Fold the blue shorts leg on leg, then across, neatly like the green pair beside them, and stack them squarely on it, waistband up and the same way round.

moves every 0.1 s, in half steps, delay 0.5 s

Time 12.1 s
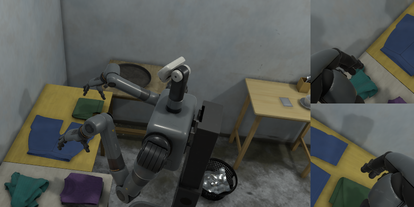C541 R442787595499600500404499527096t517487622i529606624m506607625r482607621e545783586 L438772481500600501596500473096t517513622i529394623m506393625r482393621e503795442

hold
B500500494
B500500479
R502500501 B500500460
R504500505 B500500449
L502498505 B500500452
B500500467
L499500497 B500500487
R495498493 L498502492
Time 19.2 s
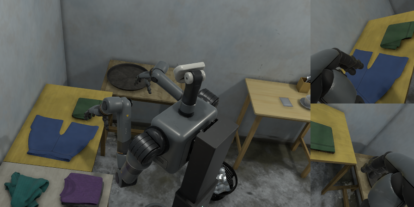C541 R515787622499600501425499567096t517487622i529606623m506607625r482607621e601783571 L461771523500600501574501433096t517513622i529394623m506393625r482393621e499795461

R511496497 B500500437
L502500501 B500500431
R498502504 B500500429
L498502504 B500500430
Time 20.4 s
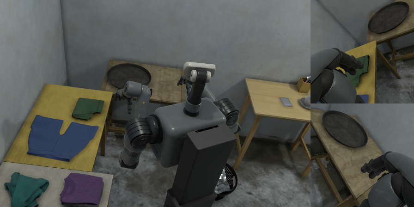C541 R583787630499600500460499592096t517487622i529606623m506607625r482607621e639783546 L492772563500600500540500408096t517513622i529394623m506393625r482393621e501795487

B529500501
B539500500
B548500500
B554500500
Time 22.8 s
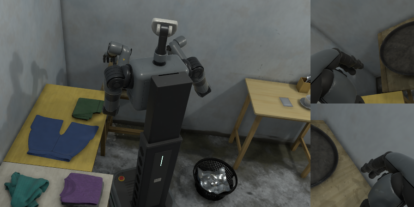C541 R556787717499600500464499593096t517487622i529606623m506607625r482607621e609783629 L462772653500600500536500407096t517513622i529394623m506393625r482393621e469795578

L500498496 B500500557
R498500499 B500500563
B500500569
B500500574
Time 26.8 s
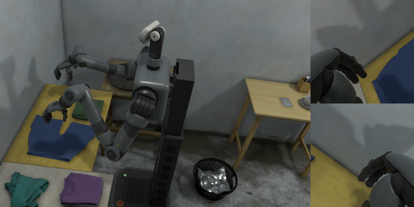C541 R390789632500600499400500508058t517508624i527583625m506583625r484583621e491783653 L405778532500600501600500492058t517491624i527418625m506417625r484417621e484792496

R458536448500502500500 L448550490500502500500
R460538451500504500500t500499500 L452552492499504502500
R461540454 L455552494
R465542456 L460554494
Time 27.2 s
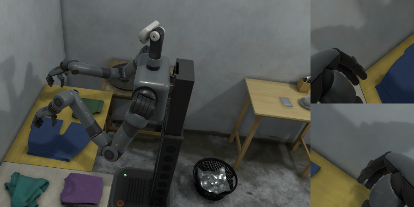C541 R379795619500600500400500510046t517516623i526577624m506579624r484580621e482782646 L390788529500600500599500490046t517484623i526423624m506421624r484420621e481791494

R467542460501502503500 L464554494501502503500
R469542465 L470552497
R471540469500502500500 L472550497500502500500
R474538472500502500500 L476550498500502500500
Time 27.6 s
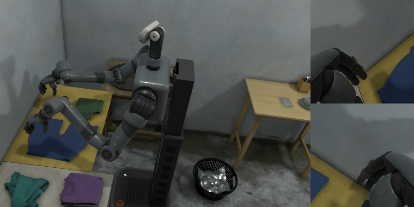C541 R370804607501600500401501512049t517514624i526579625m506579625r484580621e475781638 L379799527501600500599499488049t517486624i526421625m506421625r484420621e478789494

R476538473 L480548499
R479538480e483486486 L485546499
R483540482e482482495 L488544501
R486538488e485486494 L490542501
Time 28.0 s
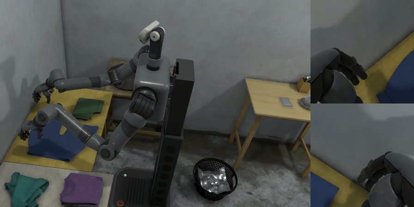C541 R362813599500600500401500513049t517514624i526579625m506579625r484580621e470779630 L371810526500600500599500487049t517486624i526421625m506421625r484420621e476788494

R488536489e487488491 L491538500
R491532491e489488492 L494532499
R492524494e491490495 L498524499
R496514498 L500514500
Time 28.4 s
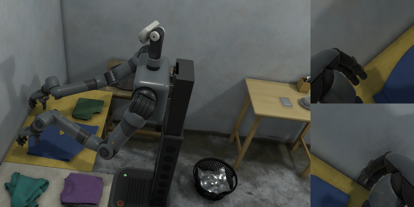C541 R357822594500600501401500514049t517514624i527579625m506579625r484580621e465776625 L367821526500600500599500486049t517486624i526421625m506421625r484420621e475788495

hold
hold
hold
hold
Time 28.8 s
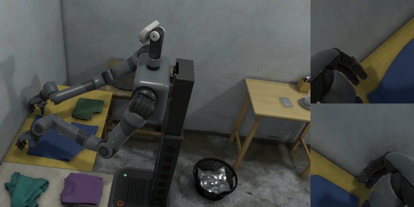C541 R354829591500600500401500514049t517514624i526579625m506579625r484580621e462773623 L365829526500600500599500486049t517486624i526421625m506421625r484420621e474788496

R500504500 L500504500
R500510500 L500510500
R499514497 L500516500
R500518500 L500518500
R500520500 L501520503
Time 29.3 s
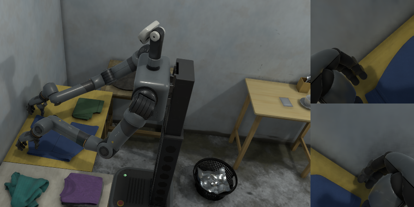C541 R354830591500600500401500514049t517514624i527579625m506579625r484580621e461773623 L365830526500600500599500486049t517486624i526421625m506421625r484420621e474788496

R500522500 L501522503
R500520500 L502522501
R500520500 L500518500
R500516500 L502514501
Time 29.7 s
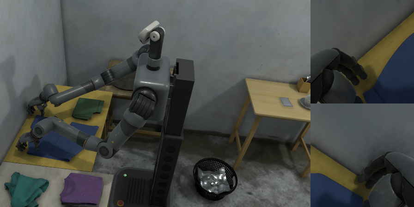C541 R354833591500600500401500514049t517514624i526579625m506579625r484580621e461773622 L365833526500600500599500486049t517486624i526421625m506421625r484420621e474788497

R500510500 L501510503
R500504500
L500502500
hold
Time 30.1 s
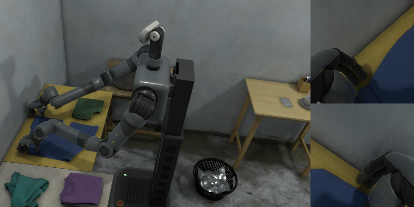C541 R354837591500600500401500514049t517514624i526579625m506579625r484580621e461773620 L365837526500600500599500486049t517486624i526421625m506421625r484420621e475788497

hold
R500502500 L500502500
R500504500 L500504500
R500504500
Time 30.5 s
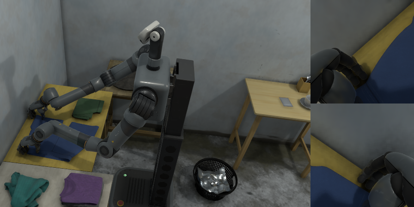C541 R354839591500600500401500514049t517514624i526579625m506579625r484580621e461772619 L365839527500600500599500486049t517486624i526421625m506421625r484420621e475788498

R500506500 L500506500t500500499
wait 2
Lt500499500
hold
Rt500503500i500497500m500497500r500497500 Lt500497501i500503500m500503500r500503500
R502506501t500505500i500495500m500495500r500495500 L502504501t500495501i500505500m500505500r500505500
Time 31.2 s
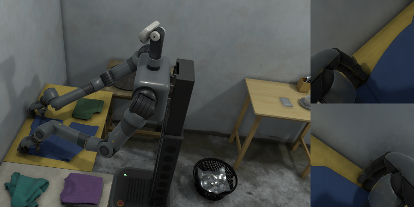C541 R354840591500600500401500514049t517514624i526579625m506579625r484580621e461772618 L365839527500600500599500486049t517486623i526421625m506421625r484420621e474788498

R504506500m500495500r500495500 L503504499i500505500m500505500r500505500
R504506502t501505500i500495500m500495500r500495500 L504504497t500495500i499505500m500505500r500505500
R504506502t501505500i500495500m500495500r500495500 L504504497t501495500i499506500m500505500r500505500
R504506500i500495500m500495500r500495500 L503504499t500495500i499506500m500505500r500505500
R504506500t500505500i500495500m500495500r500495500 L504504500t500495500i499506500m500505500r500505500
R504506500t500505500i500495500m500495500r500495500 L505504498t500494500i499506500m500505500r500505500
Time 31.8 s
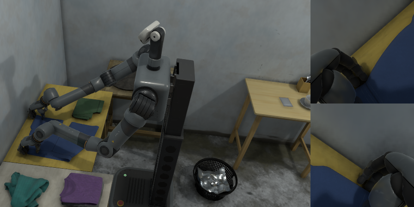C541 R354840591500600500401500514044t516516624i526576625m506576625r485576621e461772618 L365839527500600500599500486044t516485624i526424625m506425625r485424621e475788498

R504506500t500505500i500495500m500495500r500494500 L505504498t501494500i499506500m500505500r500505500
R504506500t501505500i500495500m500495500r500494500 L504506497t501494500i499507500m500505500r500505500
R504506502t501506500i500495500m500495500r501494500 L504506497t500494500i499507500m500505500r500505500
R504506502t501506500i500495500m500495500r501494500 L503504499t500493500i499507500m500506500r500505500
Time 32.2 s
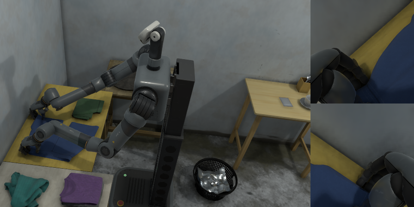C541 R355840591500600500401500514034t516519624i526570625m506569625r485570621e462773619 L366839527500600500599500486034t516481624i526431625m506430625r485430621e475789498

R504506500t500506500i500495500m500495500r501494500 L503504499t500493499i499508499m500506499r500505500
R504506500t500506500i499495500m500495500r501494500 L504506497t500492499i499508499m500506499r500506500
R505506503t500507500i499494500m500494500r501494500 L504504497t500493499i499508499m500505500r500506500
R505506503t501507500i499494500m500494500r501494500 L504504497t500494500i499507499m500504500r501506500
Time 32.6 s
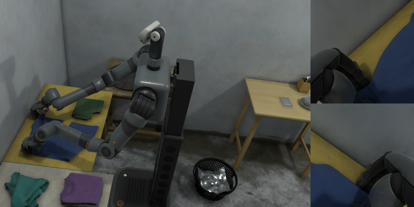C541 R356839590500600500401500514025t516523624i525565625m506564625r486564621e463774620 L367839526500600500599500486024t517477624i525437625m506436625r486435621e477789497

R504506502t500507499i499494499m500494499r501494499 L504504497t500494500m500505500r501506500
Rt500508499i499493499m500494499r500495499 Lt500493500m500505500r501506500
Rt500504500i499494499m500494500 Lt500497499i500503499m500506500r500505499
Rt500504499i500497499m500499499 L501506498t500494499i500504499m500502499
